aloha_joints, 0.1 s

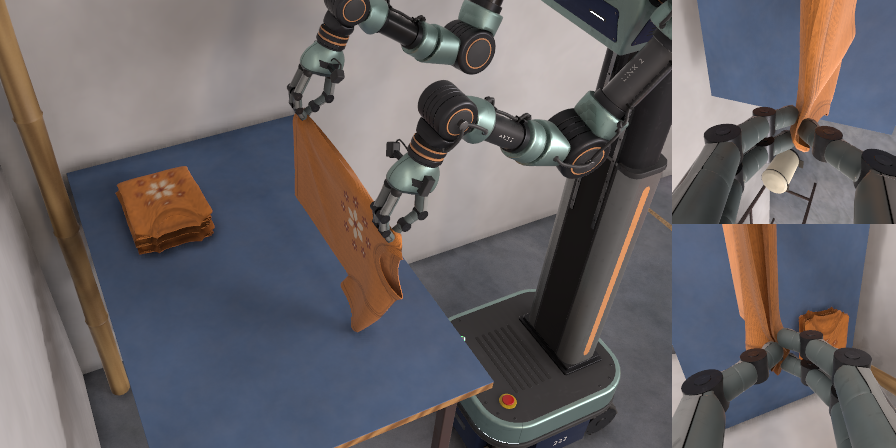R joints 23 -9 102 -9 -101 -2, 597 -190 343, 41 0 -91, 91 0 41, 0, tips 0 -9 144, 12 2 146, -12 3 146. L joints 25 -9 99 -9 -101 -2, 606 193 343, 40 0 -92, -92 1 -40, 0, tips 0 20 143, 12 4 144, -12 3 144. Torso joints 932. Base. Camera 1057 979 1201, -30 -66 -68, -91 42 0
[0.439, -0.151, 1.730, -0.156, -1.758, -0.030, 0.00, 0.000, 0.020, 0.143, 0.012, 0.004, 0.144, -0.012, 0.003, 0.144, 0.406, -0.166, 1.776, -0.165, -1.759, -0.034, 0.00, 0.000, -0.009, 0.144, 0.012, 0.002, 0.146, -0.012, 0.003, 0.146, 0.932, 0.000, 0.000, 0.000]

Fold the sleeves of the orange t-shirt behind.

[0.447, -0.144, 1.689, -0.147, -1.701, -0.022, 0.00, 0.000, -0.004, 0.132, 0.012, 0.021, 0.133, -0.012, 0.021, 0.133, 0.419, -0.156, 1.726, -0.154, -1.704, -0.024, 0.00, 0.000, 0.017, 0.127, 0.012, -0.019, 0.133, -0.012, -0.020, 0.133, 0.932, 0.000, 0.000, 0.000]
